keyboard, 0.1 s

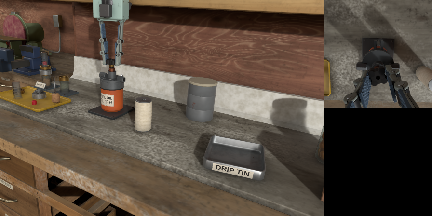R -156 157 864, 0 100 0, 97 0 -23, 29. Base. Camera 342, 2 35 94, 100 -6 0

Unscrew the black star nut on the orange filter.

> q5 x29
